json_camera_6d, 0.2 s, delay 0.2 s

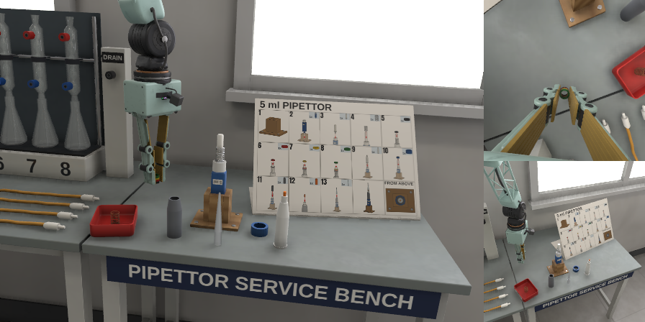R -226 32 1118, -4 95 30, -61 21 -77, 20. Base. Camera 430, 5 -96 -29
{"arm": {"position": [-0.226, 0.032, 1.118], "rotation": [0.795, 0.210, -0.570, -0.606, 0.213, -0.767], "gripper": 0.020}, "base": [0.000, 0.000, 0.000]}

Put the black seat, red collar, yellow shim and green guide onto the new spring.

{"arm": {"position": [-0.199, -0.047, 1.075], "rotation": [0.794, 0.212, -0.569, -0.605, 0.203, -0.770], "gripper": 0.013}, "base": [0.000, 0.000, 0.000]}
